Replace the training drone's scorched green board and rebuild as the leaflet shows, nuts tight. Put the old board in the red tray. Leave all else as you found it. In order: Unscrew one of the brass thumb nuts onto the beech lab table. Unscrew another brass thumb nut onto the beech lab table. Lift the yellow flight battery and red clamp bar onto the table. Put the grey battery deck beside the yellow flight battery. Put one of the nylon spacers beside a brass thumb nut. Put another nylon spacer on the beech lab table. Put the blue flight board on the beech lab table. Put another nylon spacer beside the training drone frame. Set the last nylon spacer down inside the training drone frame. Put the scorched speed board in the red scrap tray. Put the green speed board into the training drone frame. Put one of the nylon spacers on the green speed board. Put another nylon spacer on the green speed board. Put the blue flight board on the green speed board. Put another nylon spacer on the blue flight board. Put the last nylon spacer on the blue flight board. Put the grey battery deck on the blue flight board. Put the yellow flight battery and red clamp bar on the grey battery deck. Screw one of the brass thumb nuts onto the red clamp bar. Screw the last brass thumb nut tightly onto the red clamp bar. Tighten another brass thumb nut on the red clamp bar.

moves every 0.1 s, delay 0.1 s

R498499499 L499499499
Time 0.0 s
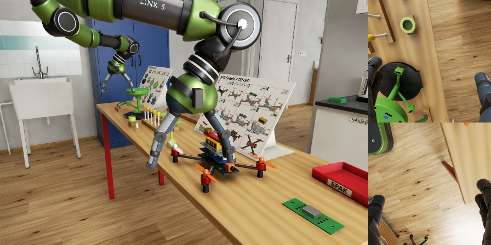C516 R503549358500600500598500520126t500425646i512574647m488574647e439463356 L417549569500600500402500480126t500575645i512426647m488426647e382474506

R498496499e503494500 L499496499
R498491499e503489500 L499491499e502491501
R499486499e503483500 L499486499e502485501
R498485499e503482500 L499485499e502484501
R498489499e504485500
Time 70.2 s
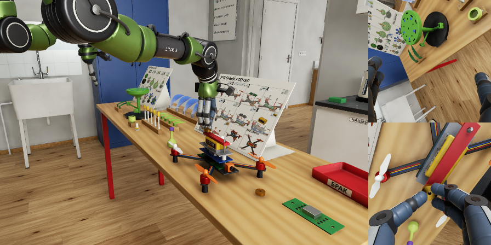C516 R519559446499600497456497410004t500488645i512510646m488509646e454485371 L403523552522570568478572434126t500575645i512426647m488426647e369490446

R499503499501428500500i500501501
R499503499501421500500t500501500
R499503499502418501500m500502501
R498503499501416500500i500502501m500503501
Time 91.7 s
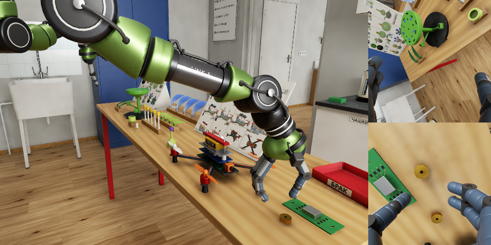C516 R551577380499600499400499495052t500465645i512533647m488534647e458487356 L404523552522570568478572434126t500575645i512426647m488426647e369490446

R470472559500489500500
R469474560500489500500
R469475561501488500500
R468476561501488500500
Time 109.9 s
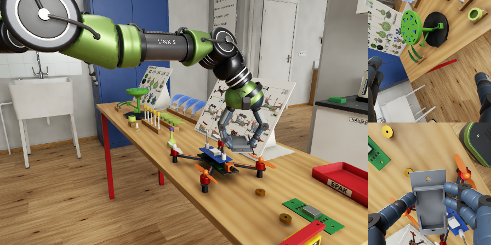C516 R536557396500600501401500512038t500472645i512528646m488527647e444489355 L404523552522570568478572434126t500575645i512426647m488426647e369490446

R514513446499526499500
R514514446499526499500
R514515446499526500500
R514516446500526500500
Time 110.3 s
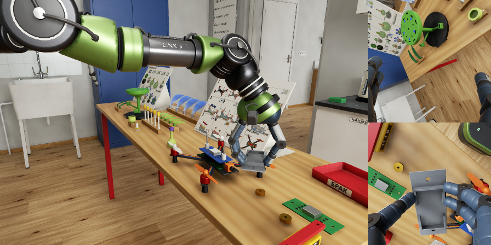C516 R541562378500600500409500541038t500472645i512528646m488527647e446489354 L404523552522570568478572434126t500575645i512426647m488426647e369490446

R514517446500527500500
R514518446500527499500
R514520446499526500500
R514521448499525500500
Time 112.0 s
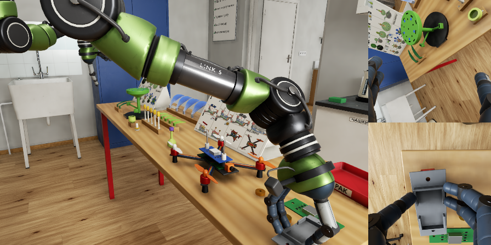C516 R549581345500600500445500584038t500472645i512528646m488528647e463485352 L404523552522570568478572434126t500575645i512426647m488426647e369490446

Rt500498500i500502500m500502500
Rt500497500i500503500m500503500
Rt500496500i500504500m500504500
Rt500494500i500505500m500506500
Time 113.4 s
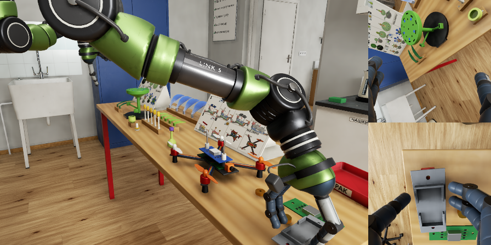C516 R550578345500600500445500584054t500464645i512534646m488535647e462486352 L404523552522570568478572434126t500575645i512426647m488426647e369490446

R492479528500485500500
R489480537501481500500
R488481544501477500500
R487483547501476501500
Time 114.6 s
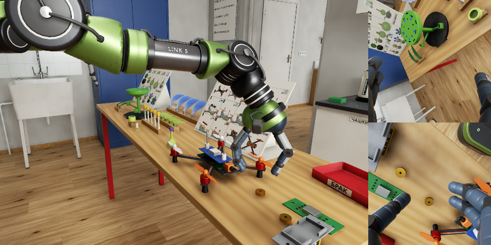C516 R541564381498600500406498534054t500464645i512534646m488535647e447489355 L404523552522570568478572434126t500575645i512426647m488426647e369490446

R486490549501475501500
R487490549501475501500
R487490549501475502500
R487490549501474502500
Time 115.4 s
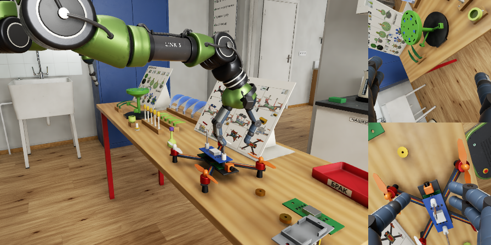C516 R533558411495600499402495481054t500464645i512534646m488535647e448488360 L404523552522570568478572434126t500575645i512426647m488426647e369490446

R491494531501483501500
R494495522501488501500
R496497513501493500500
hold
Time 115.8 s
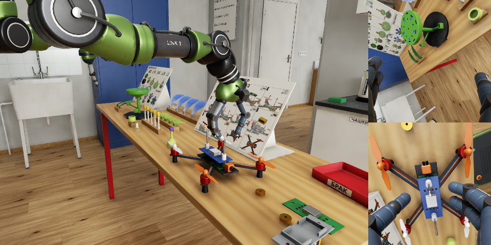C516 R531557422495600497408494462054t500464645i512534646m488535647e450488363 L404523552522570568478572434126t500575645i512426647m488426647e369490446

hold
hold
hold
Rt500504501i500496500m500496500
Rt500511501i500488500m500488500
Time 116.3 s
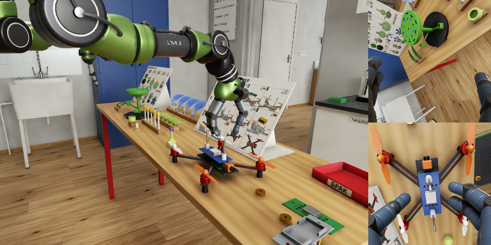C516 R530556424495600498409494460053t500464645i512534646m488535647e451487363 L404523552522570568478572434126t500575645i512426647m488426647e369490446

Rt500512500i500488500m500488500
Rt500502500i500499500m500498500
Rt500506498i500496499m500495499
Rt500502500i500499500m500498500
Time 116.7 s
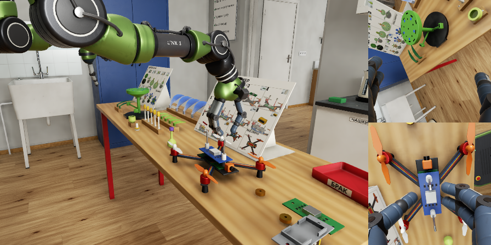C516 R530556424495600498409494460034t500474646i512525647m488525647e451487363 L404523552522570568478572434126t500575645i512426647m488426647e369490446

Rt500507498i500494499m500494498
Rt500510497i500492498m500492498
Rt500500501i500500501m500499500
Rt500502500i500498500m500497500
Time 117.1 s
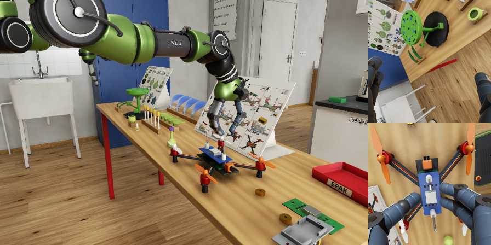C516 R530556424495600498409494460023t500480644i512520645m488520645e451487363 L404523552522570568478572434126t500575645i512426647m488426647e369490446

Rt500496502i500502501m500503501
Rm500502501
Rm500502501
hold
R499501499
R499506499
R499515499
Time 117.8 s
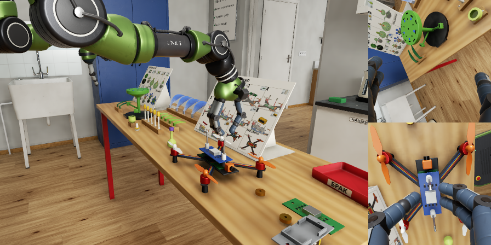C516 R530557424495600498409494460026t500478645i512521646m488521647e451487363 L404523552522570568478572434126t500575645i512426647m488426647e369490446

R499526500500500501500
R499535500
R499539500
R499538499
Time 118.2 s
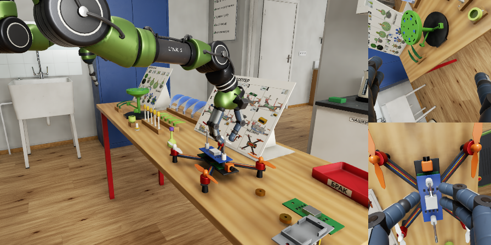C516 R530564424494600497409493460026t500478645i512521646m488521647e452487364 L404523552522570568478572434126t500575645i512426647m488426647e369490446

R499531499
R499523499
R499514499
hold
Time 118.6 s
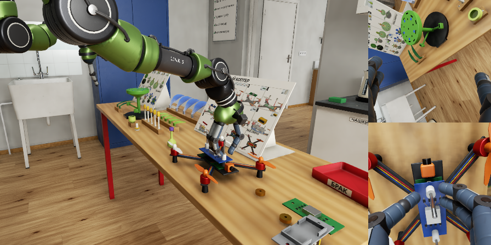C516 R530574424494600498409493460026t500478645i512521646m488521647e455486367 L404523552522570568478572434126t500575645i512426647m488426647e369490446

hold
R500500499
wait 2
Rt500508500i500492500m500492500
Rt500501500i500499500m500499500
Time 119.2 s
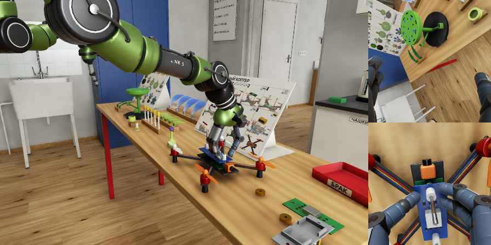C516 R530575424494600498409493460025t500478645i512521646m488521647e455486367 L404523552522570568478572434126t500575645i512426647m488426647e369490446

Rt500505498i500497499m500496499
Rt500505500i500496500m500495500
Rt500504500i500496500m500495500
Rt500503501m500496500
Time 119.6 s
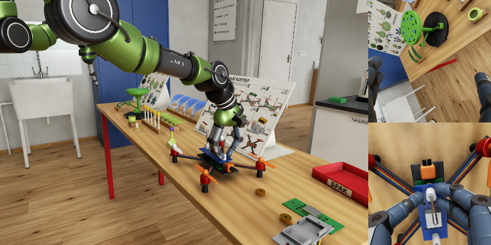C516 R530575424494600498409493460012t500486645i512515646m488514647e455486367 L404523552522570568478572434126t500575645i512426647m488426647e369490446

Rt500503500i500496500m500496500
Rt500501500i500499500m500499500
Rt500504498i500497499m500496499
Rt500506497i500496498m500495498
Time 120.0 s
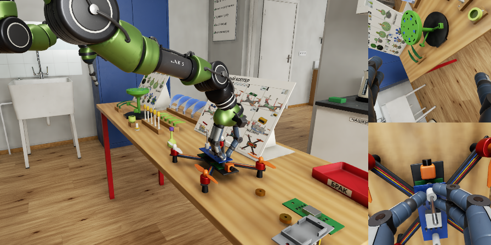C516 R530575424494600498409493460008t500487645i512513646m488512647e455486367 L404523552522570568478572434126t500575645i512426647m488426647e369490446

Rt500504499i500498500m500497499
Rt500502500m500499500
hold
Rm500498499
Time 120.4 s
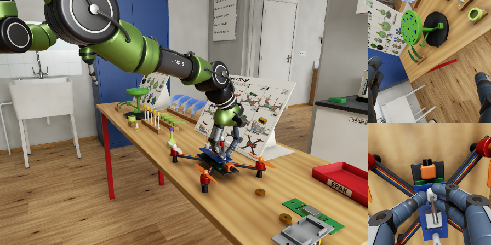C516 R530575424494600498409493460005t500489645i512511646m488510646e455486367 L404523552522570568478572434126t500575645i512426647m488426647e369490446

Rt500503499i500498499m500497499
hold
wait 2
R499496499
R499489499
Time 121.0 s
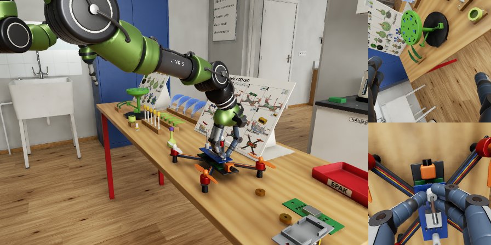C516 R530575424494600498409493460004t500489645i512511646m488510646e455486367 L404523552522570568478572434126t500575645i512426647m488426647e369490446

R500479499
R500468499
R500461499
R499458499
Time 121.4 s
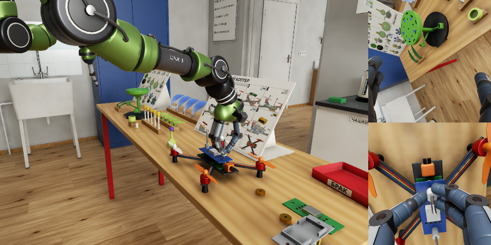C516 R530570424494600498409494460004t500489645i512511646m488510646e454486366 L404523552522570568478572434126t500575645i512426647m488426647e369490446

R499458499
R499461499
R502469494500501500500t500504499m500497499
R506480486500503500500t500503499
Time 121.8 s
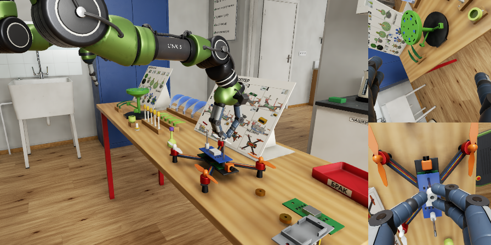C516 R530558424494600498409494460004t500489645i512511646m488510646e451487364 L404523552522570568478572434126t500575645i512426647m488426647e369490446

R512494474500506500500
R518508462500508500500t500503499
R523520452500510500500
R526529445500512500500
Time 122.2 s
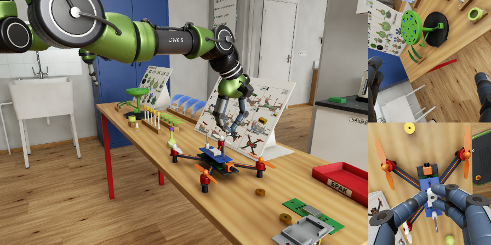C516 R533554418494600498407494464004t500489645i512511646m488510646e450488362 L404523552522570568478572434126t500575645i512426647m488426647e369490446

R527535443500513500500
R527538443499513500500
R526541444499512499500t500504498i500497499
R526544445499512499500m500496499
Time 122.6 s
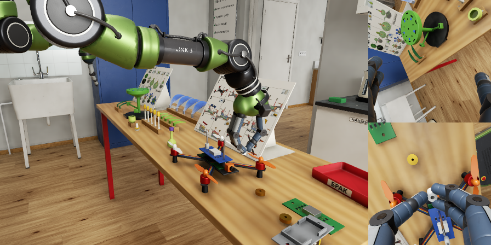C516 R541564402493600499403493476004t500490645i512511646m488510646e453488359 L404523552522570568478572434126t500575645i512426647m488426647e369490446

R524544449500511499500t500505498
R520544455500510499500
R515539465500508499500
R509534477
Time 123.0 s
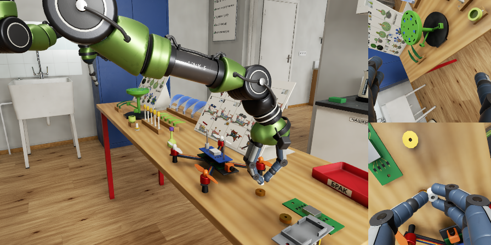C516 R549579385493600500401493489003t500490644i512511646m488509646e462485358 L404523552522570568478572434126t500575645i512426647m488426647e369490446

R505527487
R502520494
R500514497t500503499m500497499
Rt500502500i500498500m500498499
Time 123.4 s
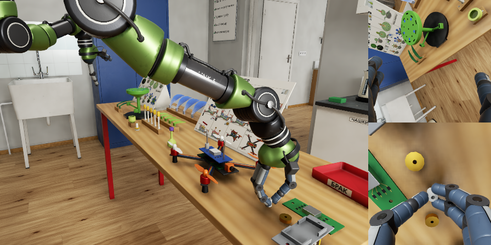C516 R551587381494600500401494492003t500490644i512511646m488509646e467483359 L404523552522570568478572434126t500575645i512426647m488426647e369490446

R499504499500500500500t500502499
Rt500503499m500497499
hold
hold
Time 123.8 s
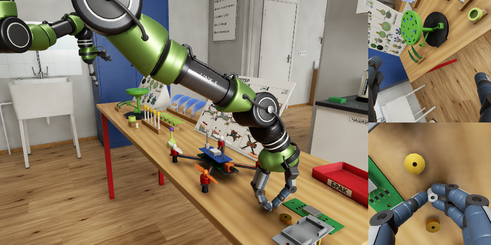C516 R551589381494600500401494492003t500490645i512511646m488509646e469483359 L404523552522570568478572434126t500575645i512426647m488426647e369490446

Ri500497499
Rt500502499i500498499m500498499
R499501499t500496500i500503500m500504500
R499500499t500490501i500508501m500510501
R499498499t500489501i500510501m500511501
R500492500m500509500
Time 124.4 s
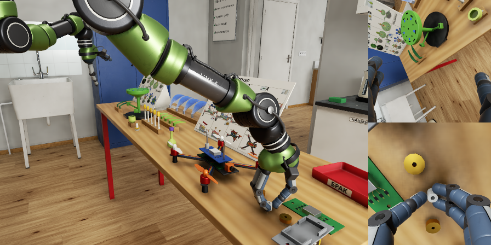C516 R551589380494600500401494492010t500486645i512514646m488513646e469482360 L404523552522570568478572434126t500575645i512426647m488426647e369490446

R499485500t500496500i500504500
R498476502m500502500
R495466507500499500500
R490459517500496500500
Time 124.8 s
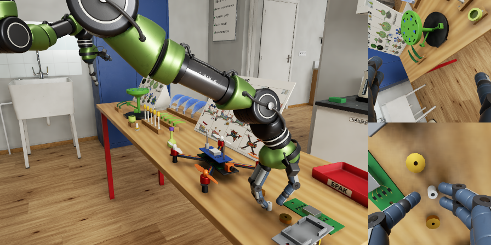C516 R551586381494600500401494492026t500478645i512521647m488521646e466484359 L404523552522570568478572434126t500575645i512426647m488426647e369490446

R484455530500493500500
R479457542500490500500
R475461550500488500500
R472466555500487500500
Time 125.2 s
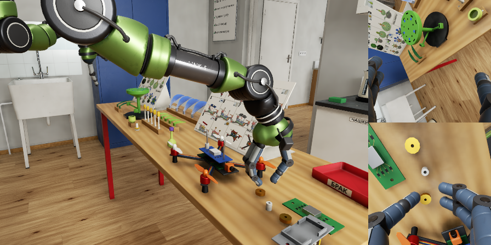C516 R547572390494600499401494485026t500478645i512521647m488521647e456487358 L404523552522570568478572434126t500575645i512426647m488426647e369490446

R470470558500486501500
R469474560501486501500
R469477561501486501500
R468480562501486501500
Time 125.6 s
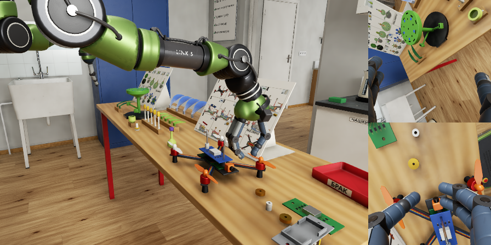C516 R540564405494600498404494473026t500478645i512521647m488521647e452488360 L404523552522570568478572434126t500575645i512426647m488426647e369490446

R469482562501486500500
R468483563500485500500
R469485563500485500500
R470489560500486501500
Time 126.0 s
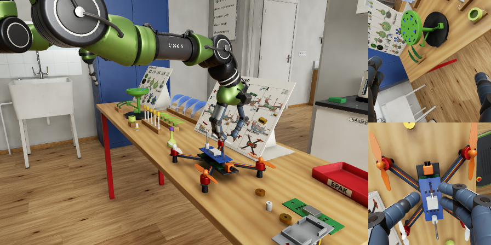C516 R531559424495600497409494459026t500478645i512521647m488521647e451487364 L404523552522570568478572434126t500575645i512426647m488426647e369490446

R472493554501488501500
R477496544501490501500
R482500532501492500500
R489501521
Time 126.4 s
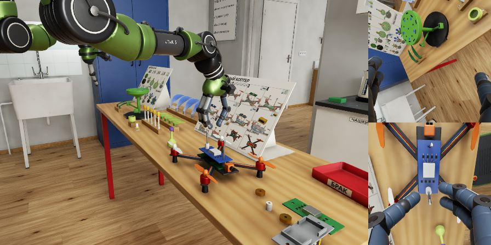C516 R522556443495600496416493446026t500478645i512521647m488521647e453485372 L404523552522570568478572434126t500575645i512426647m488426647e369490446

hold
R497501504
hold
hold
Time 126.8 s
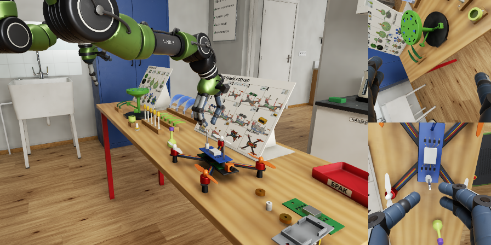C516 R520556447495600496418494443026t500478645i512521647m488521647e453485373 L404523552522570568478572434126t500575645i512426647m488426647e369490446

hold
R500507499
R500515499
R500527498
R501535499
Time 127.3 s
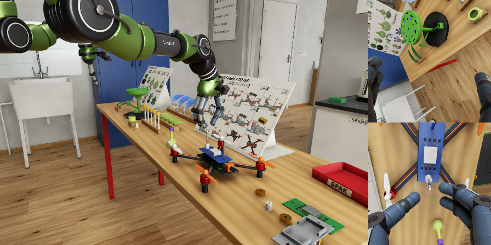C516 R519558447495600497418494443026t500478645i512521647m488521647e453485373 L404523552522570568478572434126t500575645i512426647m488426647e369490446

R500539498
R500538499
R499531499
R499523499
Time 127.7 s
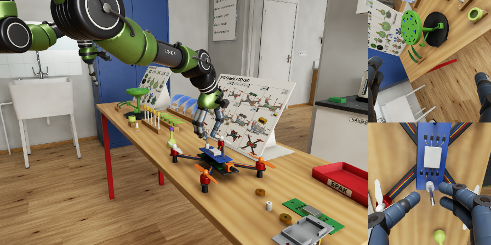C516 R520570447495600496418494443026t500478645i512521647m488521647e456483377 L404523552522570568478572434126t500575645i512426647m488426647e369490446

hold
hold
R500502499
hold
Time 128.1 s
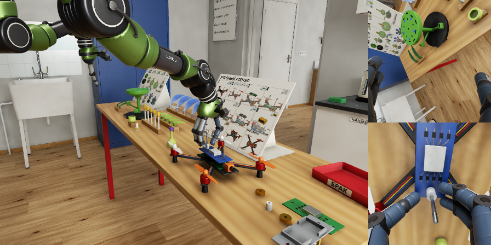C516 R520575447495600497418494443026t500478645i512521647m488521647e457482378 L404523552522570568478572434126t500575645i512426647m488426647e369490446

hold
hold
Rt500504500i500495500m500496500
Rt500510500i500494500m500489500
Rt500507500
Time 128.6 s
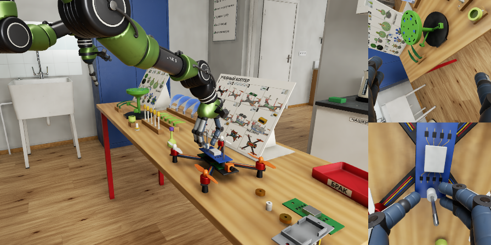C516 R520575447495600497418494443025t500479645i512520647m488521647e458482378 L404523552522570568478572434126t500575645i512426647m488426647e369490446

Rt500505500i500494500m500494500
Rt500501500i500497500m500499500
Rt500504499i500497499m500497499
Rt500502500i500497500m500499500
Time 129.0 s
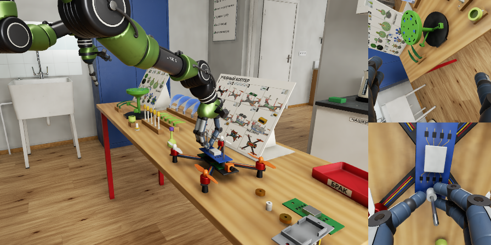C516 R520575447495600497418494443009t500486645i512513647m488512647e457482378 L404523552522570568478572434126t500575645i512426647m488426647e369490446

Rt500503499i500497499m500497499
Rt500504498i500496498m500496498
Rt500502499i500498499m500497499
hold
